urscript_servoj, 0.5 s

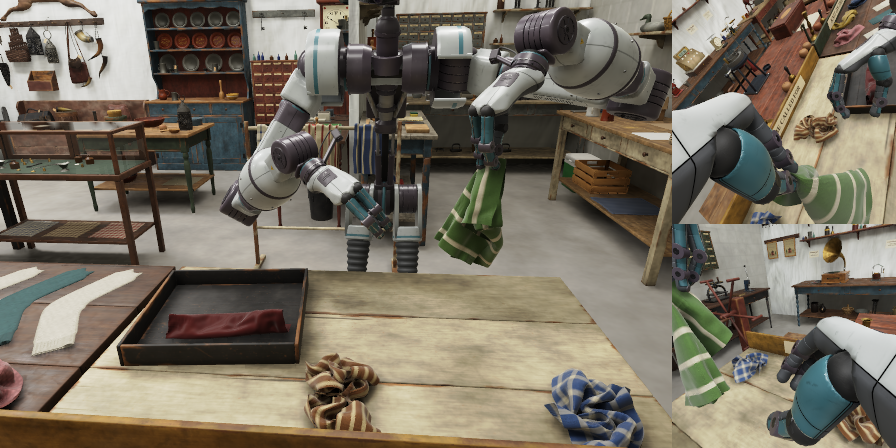R joints 35 29 -23 123 52 -64 37, 607 -6 1058, -3 66 -75, 94 26 19, 40, tips 21 28 153, 30 88 155, 6 89 155. L joints 88 61 -60 118 83 -71 11, 630 200 1203, 1 1 -100, -73 69 0, 0, tips 21 -45 154, 32 -62 155, 5 -59 153. Torso joints 534. Base. Camera 1499 11 1402, -93 -11 -36, -11 99 -2
servoj([0.6155, 0.5144, -0.4028, 2.1404, 0.9156, -1.1085, 0.6514]) # right
rq_move(169) # right
set_thumb([0.021, 0.028, 0.153]) # right
set_index([0.030, 0.088, 0.155]) # right
set_middle([0.006, 0.089, 0.155]) # right
servoj([1.5390, 1.0685, -1.0427, 2.0554, 1.4418, -1.2407, 0.1943]) # left
rq_move(255) # left
set_thumb([0.021, -0.045, 0.154]) # left
set_index([0.032, -0.062, 0.155]) # left
set_middle([0.005, -0.059, 0.153]) # left
set_torso([0.534])
set_base([0.000, 0.000, 0.0000])

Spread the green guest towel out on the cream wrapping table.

servoj([0.6009, 0.5143, -0.3782, 2.1240, 0.9761, -1.0927, 0.6561]) # right
set_index([0.029, 0.087, 0.155]) # right
servoj([1.5329, 1.0434, -1.0313, 1.9540, 1.6803, -1.2553, -0.2413]) # left
set_thumb([0.025, -0.074, 0.143]) # left
set_index([0.028, -0.044, 0.147]) # left
set_middle([0.006, -0.055, 0.150]) # left
set_torso([0.533])
set_base([0.000, 0.000, 0.0002])
